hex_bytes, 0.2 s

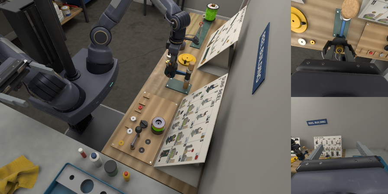R -297 388 336, 95 7 -29, -29 2 -96, 110. L 156 639 741, 0 100 0, -33 0 -94, 34. Base. Camera 802, 1 79 61, 100 -2 0

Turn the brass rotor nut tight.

8008008008008008000008047FB7FA8077FB36BB1B800800800
